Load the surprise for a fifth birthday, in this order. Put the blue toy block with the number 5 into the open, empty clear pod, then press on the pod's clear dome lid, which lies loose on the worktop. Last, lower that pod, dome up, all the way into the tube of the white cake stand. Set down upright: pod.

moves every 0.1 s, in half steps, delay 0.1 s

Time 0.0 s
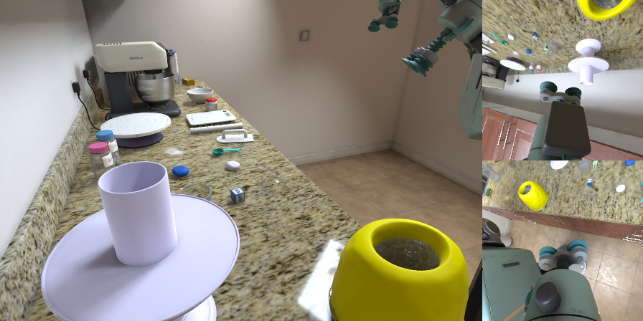C526 R598510486469577445430521568040e672469568 L560516364438577512472492404040e622442416

hold
L489502511498506500500e479508511
L472508528494514498500e454518525
L451520545488524495500e444524532
L438534560485534493500e442528530
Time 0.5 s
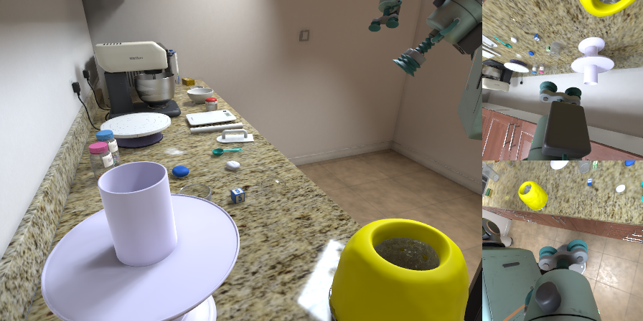C526 R599510486469577445430520568040e672469568 L555518370441579514462488408040e614445420

L432548567483540493500e445530524
L434556565483540493500e447530522
L436560562484540495500
L438564562484542495500
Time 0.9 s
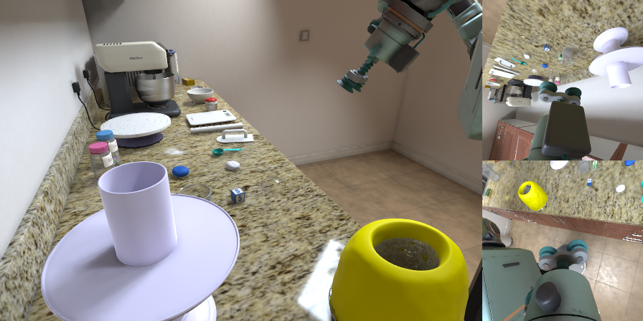C526 R598510486469577445430521568040e672469568 L542528382449584519440481422040e605450424

L438568560482542495500
L438570560482540493500
L440570560483540493500
L442572558484540495500e444560530
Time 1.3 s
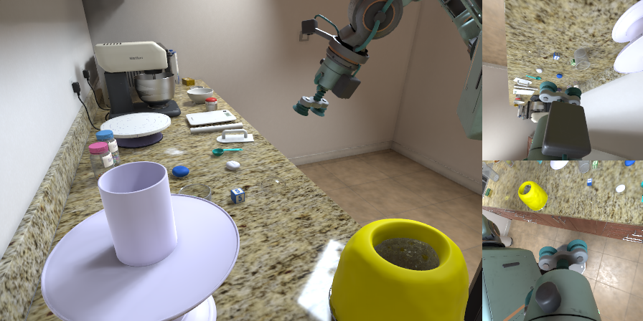C526 R598510486469577445430521568040e672469568 L529542395460589522419477446040e593459430

L442574556482540495500
L442576556482542493500
L442576556482542493500
L442576556484540495500
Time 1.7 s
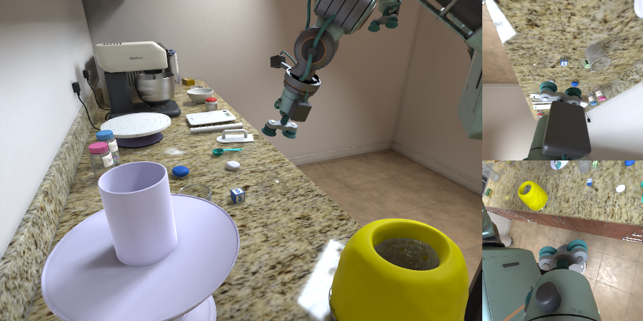C526 R598510486469577445430521568040e672469568 L517558407471594520406476476040e582472435

L442578556484540495500e457574517
L443578554484542495500e459576515
L443578554482542495500e460576509
L443578554482540495500e462574501
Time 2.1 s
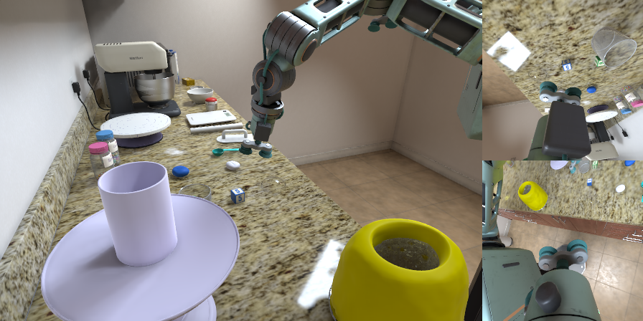C526 R598510486469577445430521568040e672469568 L503576420482597515403481512040e570491439

L445576552484538495500e462578495
L449572548484538495500
L457562541486532495500
L466544530490524497500
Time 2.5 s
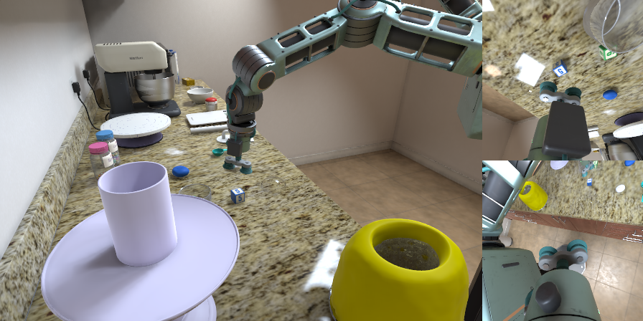C526 R598510486469577445430521568040e672469568 L493592430490599506409489539040e562506436

L479524517494514500500
hold
L500500500
hold
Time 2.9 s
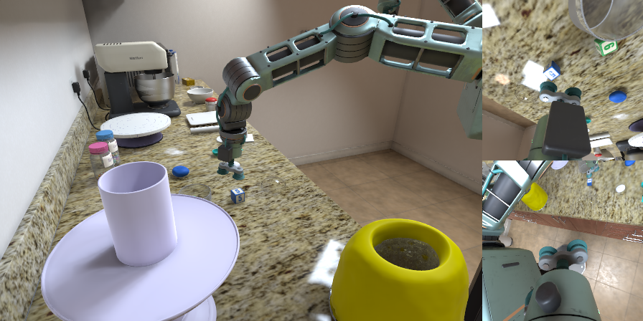C526 R598510486469577445430521568040e672469568 L490595433491599504411490545040e561510434

L500500500500500500460
L498514498
L496538496502500500500
L494548496
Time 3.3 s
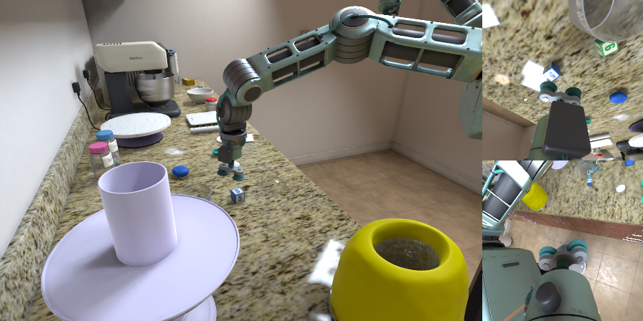C526 R598510486469577445430521568040e672469568 L490599432491599505411490545000e560513434

L494544498
L496534500
L498524502
L500514502
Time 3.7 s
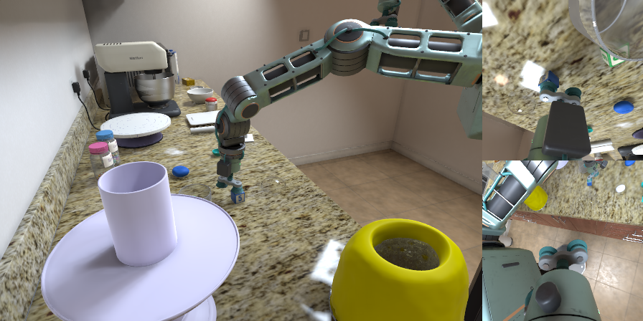C526 R598510486469577445430521568040e672469568 L489606432491599505411490545000e558518432

hold
hold
hold
hold
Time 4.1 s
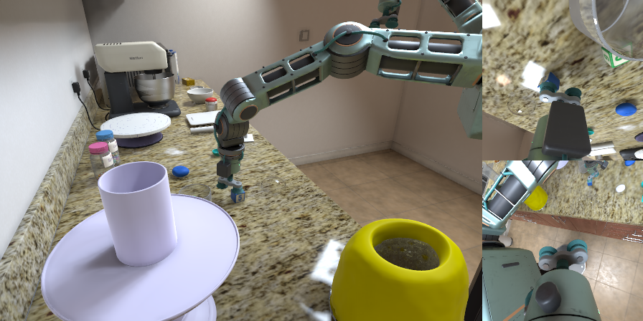C526 R599510486469577445430521568040e672469568 L489606432493600504411492545000e558519431

hold
L498480498505498510500
L496450496507498516500e522460535
L489418491510494525500
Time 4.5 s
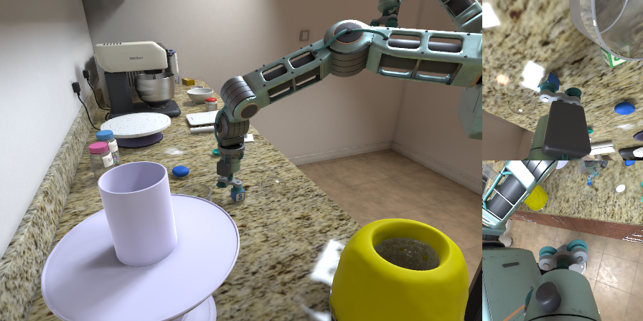C526 R598510486469577445430521568040e672469568 L489604432491599505411490544000e558518431

L485402483512490533500
L476398472515490537500
L465406460517490539500
L452422445517490539500e512460495
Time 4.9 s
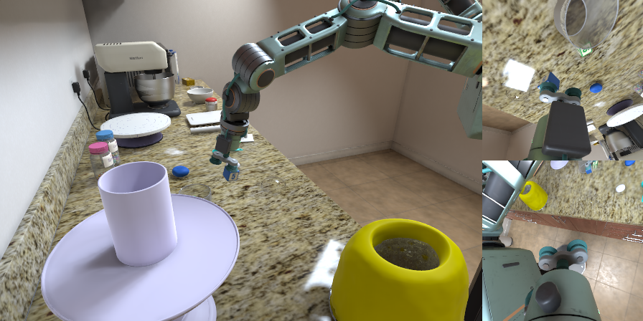C526 R599510486469577445430521568040e672469568 L485584428471595511413469538000e564503437

L441436434517488541500
L435460428515488539500
L435480428515490537500
L448500439512492533500
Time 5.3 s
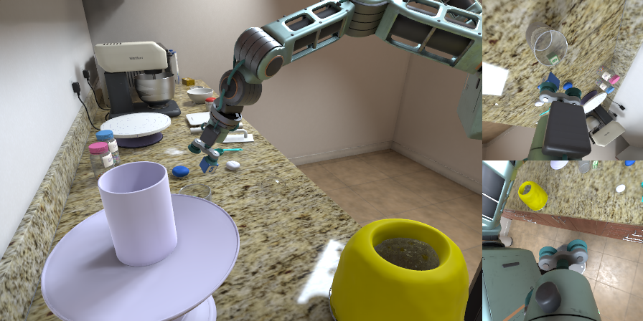C526 R598510486469577445430521568040e672469568 L472572412445582517422443525000e562497429

L463512456510494525500
L481510479505496516500
L494504494
hold
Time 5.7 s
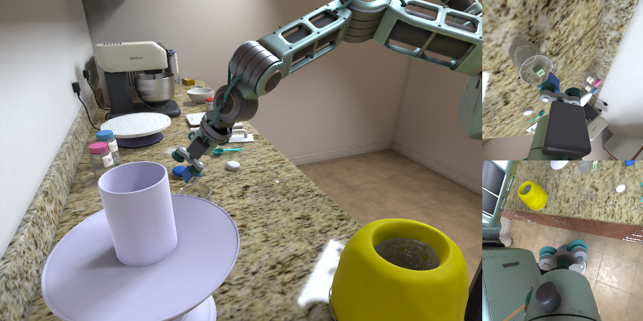C526 R598510486469577445430521568040e672469568 L467573406438576518427435521000e559499425

L500500502503500508500
L500500500503500510500
hold
L498500500503500508500
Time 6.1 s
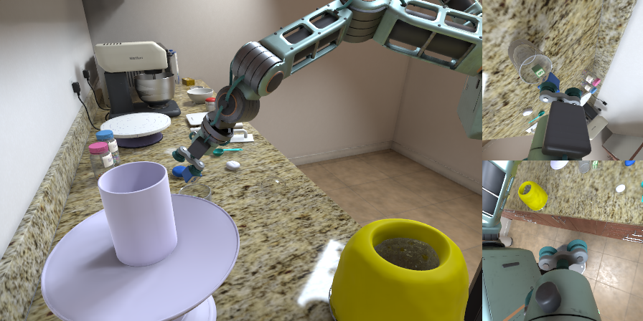C526 R598510486469577445430521568040e672469568 L467573406436575519428434521000e560499426

hold
hold
L498524498e494520502
L498546494e490532501
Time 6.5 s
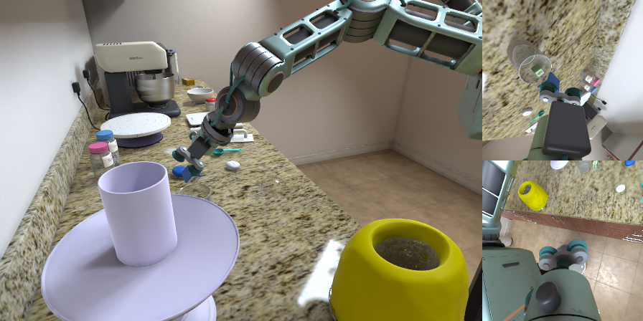C526 R598510486469577445430521568040e672469568 L467573406436574519429433521000e560499426

L496558494e488538499
L496558498e488538499
L500558502e490540503
L500550502e492536503
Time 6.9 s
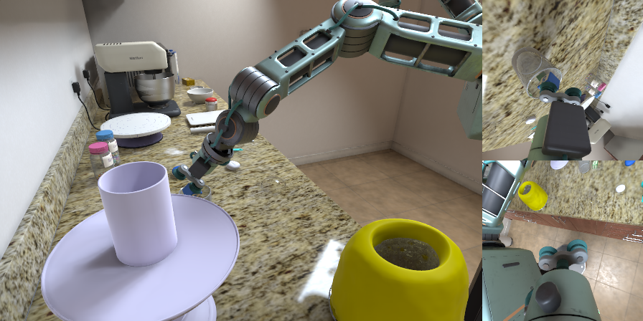C526 R598510486469577445430521568040e672469568 L466586405436575519428433521000e557507425

L500538500e494528500
L500526500e494518498
L500516500e498508500
Le498506502
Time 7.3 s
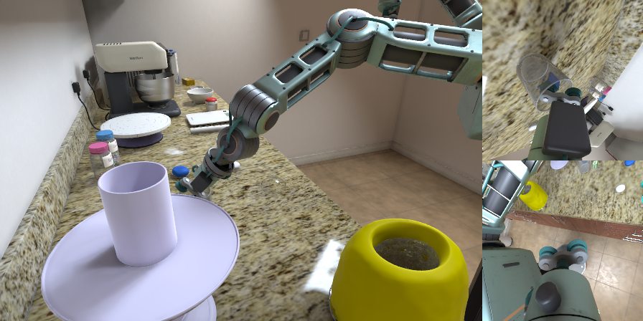C526 R598510486469577445430521568040e672469568 L466593406436574519428433521000e556512425

hold
hold
L500498500500500502530
hold
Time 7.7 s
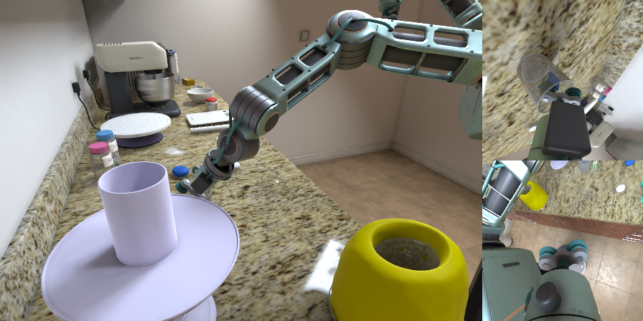C526 R598510486469577445430521568040e672469568 L466594406436575519428433521000e556513425

hold
hold
hold
L500500500
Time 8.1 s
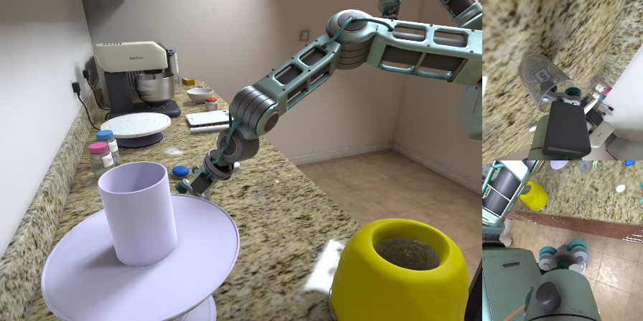C526 R598510486469577445430521568040e672469568 L466593406436574519429433521040e556513425

hold
hold
hold
hold
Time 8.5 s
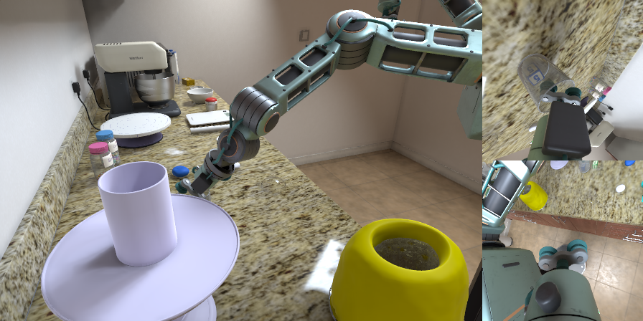C526 R598510486469577445430521568040e672469568 L466593406435574519429433521040e556513425

L500476500
L500450500
L502432502
L510434505500500498500e515458511
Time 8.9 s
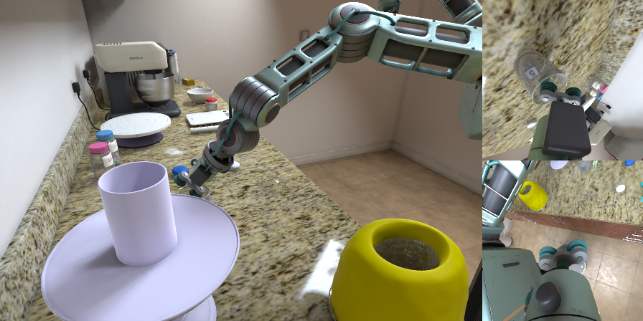C526 R598510486469577445430521568040e672469568 L466585405435574519429432521040e557507426

L536452526500502496500e526464536
L563476550497504492500e540466561
L583496565495506490500e549470571
L589508566495506488500e551480571
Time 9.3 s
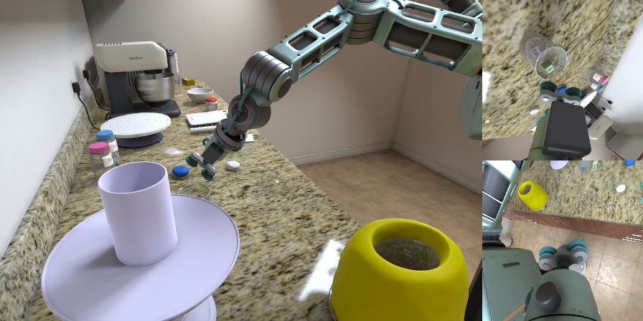C526 R598510486469578445430521568040e672469568 L475578412438576519427435523040e562501433

L591518566495508488500e552476561
L589522564495508486500e549460541
L589526564495508486500e546450525
L587528564495508486500e541450515
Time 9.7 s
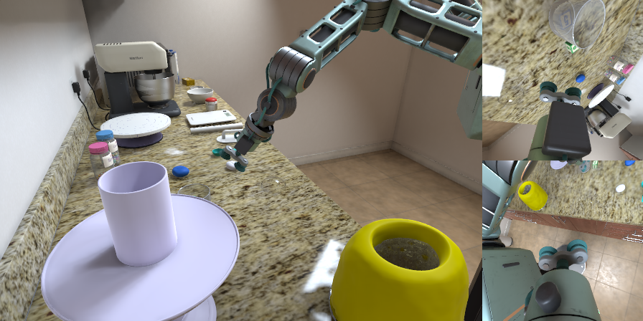C526 R598510486469577445430521568040e672469568 L496583428447582520423443529040e575492446

L587532564495508486500e535454508
L587536564495508486500e528458500
L582542561495506488500e520468495
L574544553495506488500e509476489
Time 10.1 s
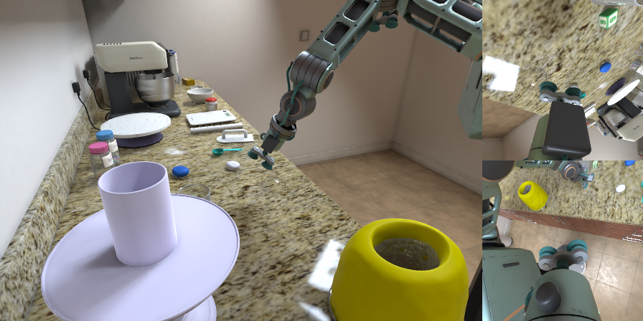C526 R598510486469577445430521568040e672469568 L512589440454587519421450535040e581485447

L553538539497506490500e497488486
L536530526499504492500e491496489
L517518513500502496500e494500494
Le496500496
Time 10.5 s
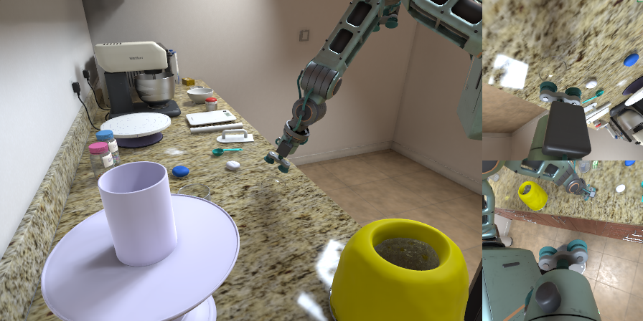C526 R598510486469577445430521568040e672469568 L522597448460590519419456538040e581482445

hold
hold
hold
L496516500500500500460e485508489
L492532501e468516478
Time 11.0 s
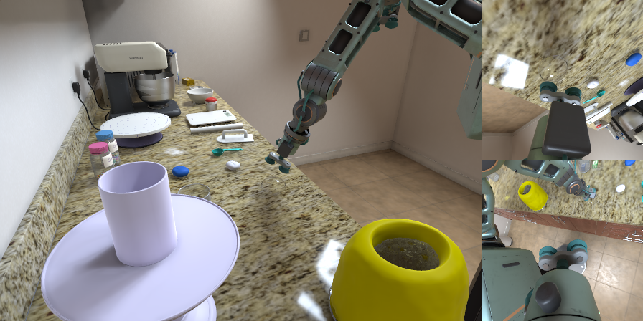C526 R598510486469577445430521568040e672469568 L522597448460590519419456538040e581482445

L490540501e462520472
L488536501e466520474
L492526501e477518484
L496514502e490512495
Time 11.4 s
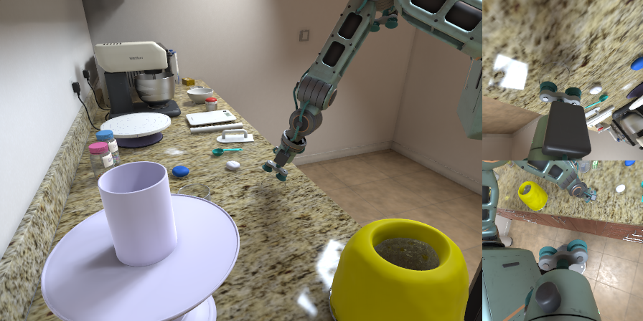C526 R598510486469577445430521568040e672469568 L520604448460590519419456538000e574486440

L498506502e496506500
Le498502500
L500500500500500502500
hold
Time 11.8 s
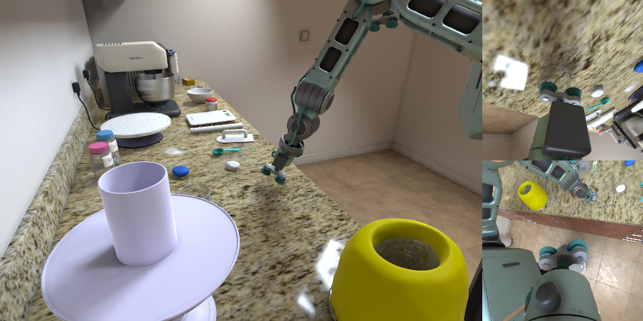C526 R599510486469577445430521568040e672469568 L520606448461590519418457539000e572487439

hold
hold
L496474498
L489448493500498504500
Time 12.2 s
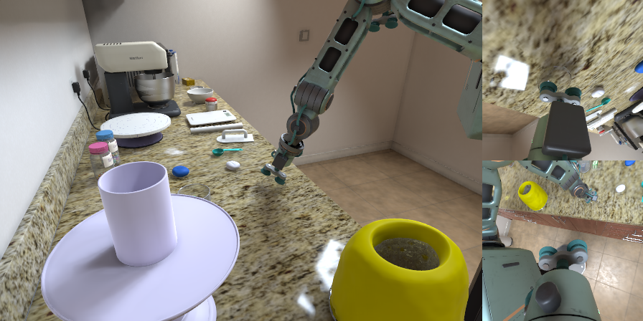C526 R598510486469577445430521568040e672469568 L520606448462591518418457539000e572487439

L476428478500496504500
L462422464502494504500
L445426452502494502500
L432436444502494502500
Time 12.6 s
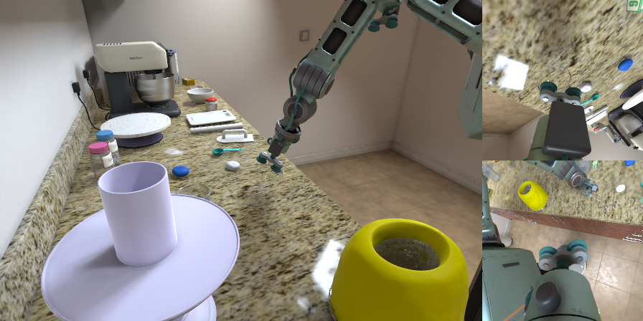C526 R599510486469577445430521568040e672469568 L514591443461590517417457537000e575476431

L426448437502492504500
L421456435502492506500
L421464433502494506500e475506454
L419470431502494506500
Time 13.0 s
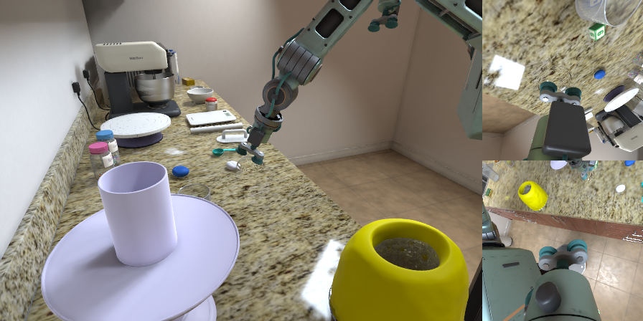C526 R598510486469577445430521568040e672469568 L500581431460590516416457533000e572474422

L419480431500492504500
L417486429500492504500
L419494431502494504500
L425502435502494506500
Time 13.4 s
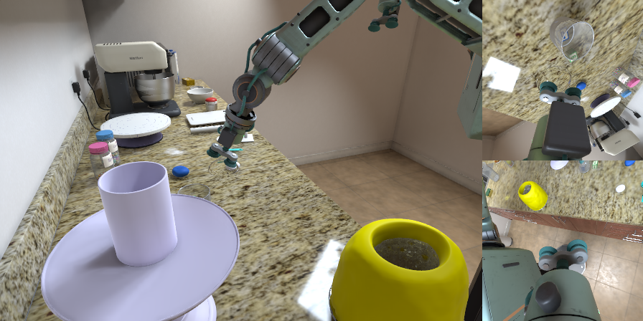C526 R599510486469577445430521568040e672469568 L483576416460591513414458529000e565478411

L443508450
L460510467500496506500
L479506483
L494502494
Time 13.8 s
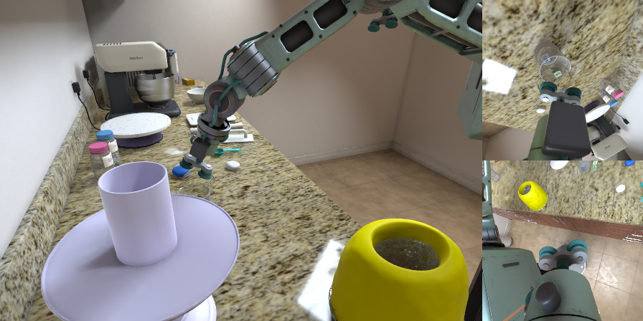C526 R598510486469577445430521568040e672469568 L471577405459590512413457526000e558487403

hold
hold
L498504500
L496510500
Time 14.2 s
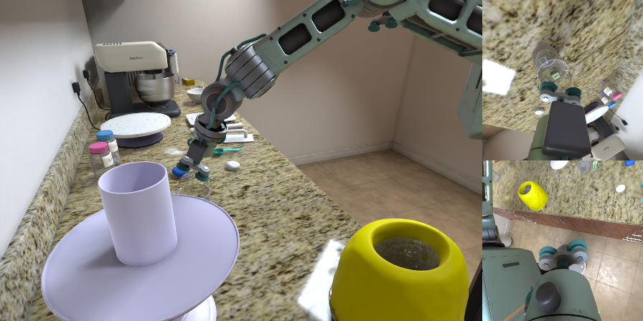C526 R598510486469577445430521568040e672469568 L470578404458590512414457525000e558488402

L496514500502500506500
L496514498
L496512498
L496510498
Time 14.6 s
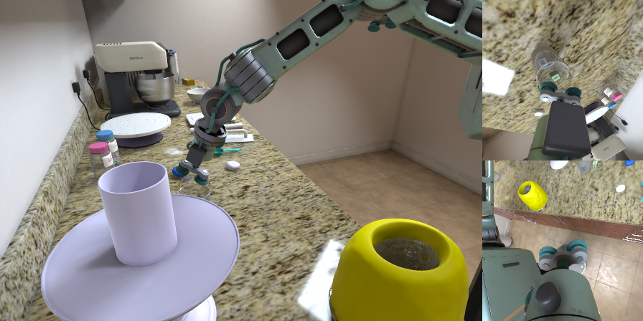C526 R598510486469577445430521568040e672469568 L469580404458590512414456525000e557490402

L496508500
L498508500
L500510500
L500512500
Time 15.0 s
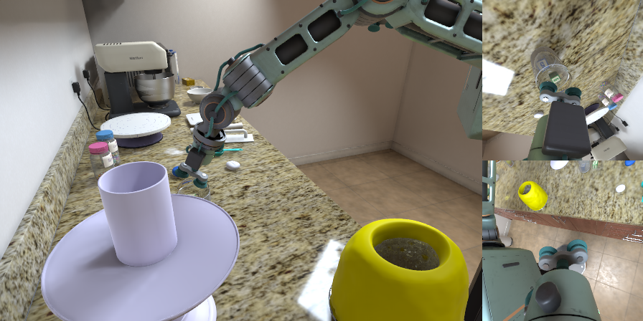C526 R598510486469577445430521568040e672469568 L469582404457590512414456525000e556492402

L496514500
L492520501
L490528503
L486536503
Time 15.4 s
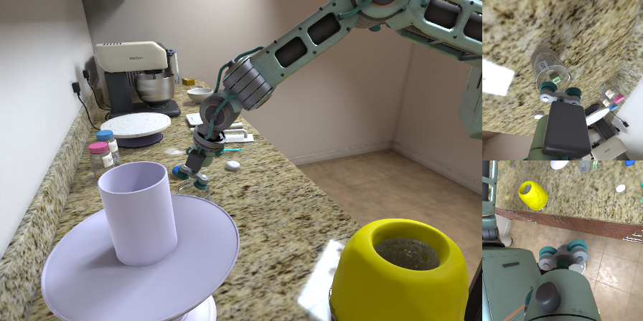C526 R599510486469577445430520568040e672469568 L469583404458590512414456525000e556493401

L484544503
L484552503
L484552503
L486550503
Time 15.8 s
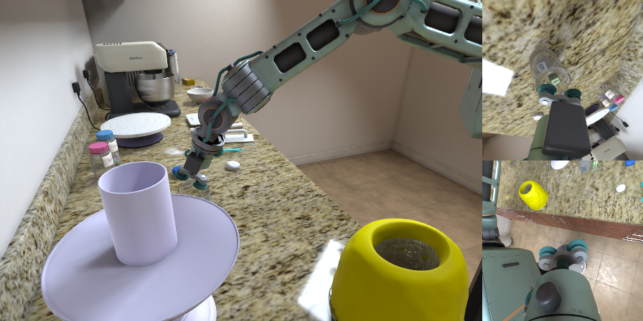C526 R600510486469577445429520568040e672469568 L467585405457590513414456525000e554497401

L488544501
L488544501
hold
hold
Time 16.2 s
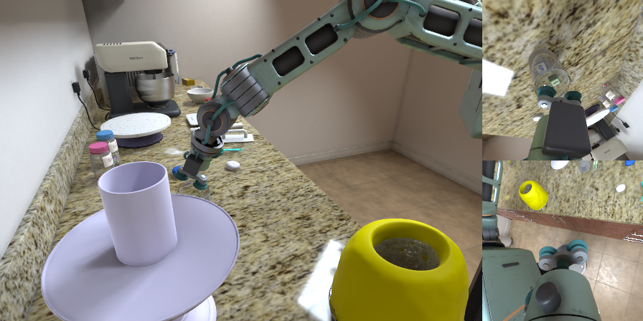C526 R600510486469577445429520568040e672469568 L467586405458590513414456525000e554498400

L494524500498500500530
L500506498
L508488495e513468511
L518472495502500506500e517460509
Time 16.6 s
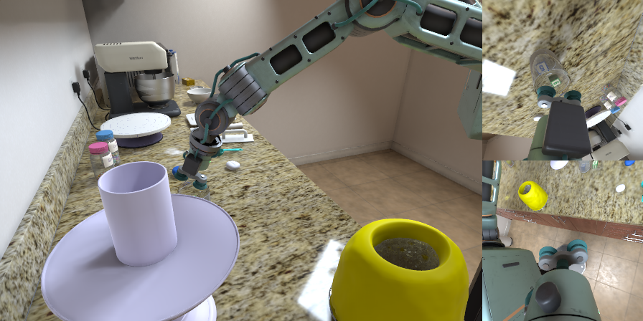C526 R598510486469577445430521568040e672469568 L467585404459590512413457526040e555494402

L524468494503500512500
L524476494505498520500
L518490497508500528500
L514502495510500531500
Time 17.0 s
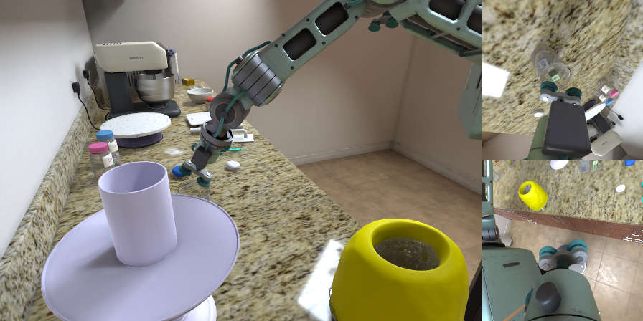C526 R599510486469577445430521568040e672469568 L471580404450585515418448524040e558488402

L512506495510500533500
L514504495510500533500
L514500495508500530500
L512498497508500526500
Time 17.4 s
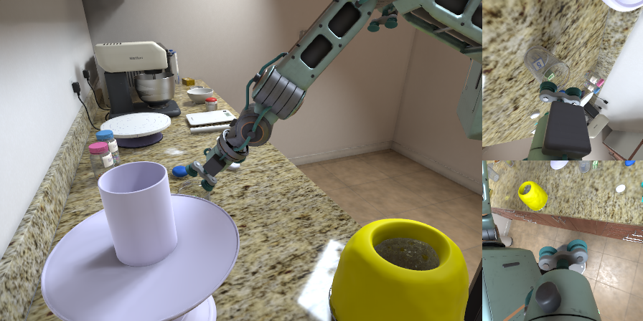C526 R598510486469577445430521568040e672469568 L474581402430568520434427519040e560484400

L508500497505500518500
L504502498503500510500
L500502500502500506500
hold
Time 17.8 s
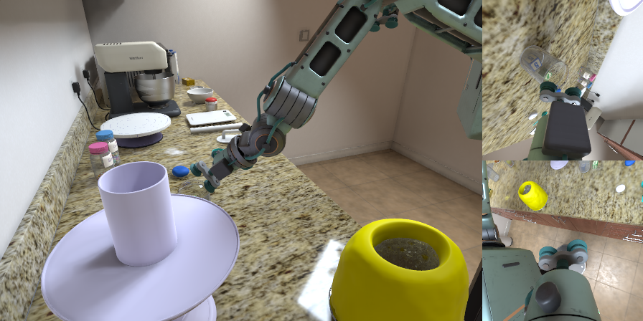C526 R598510486469577445430521568040e672469568 L475581402424561522442420517040e559485398

L500500500500500500500
hold
L500502502500500500460
L490508505500500498500
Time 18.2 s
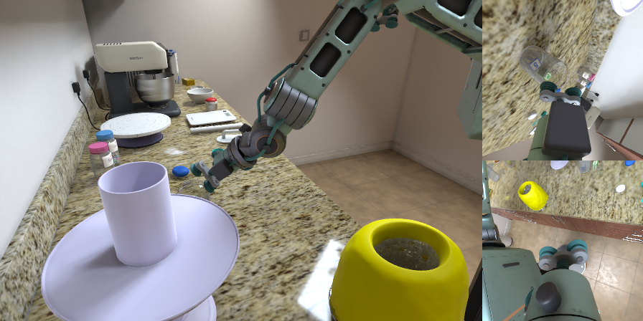C526 R598510486469577445430521568040e672469568 L475581402423560522442420517040e559485398

L480512507
L480512507500500498500
L486510505
hold
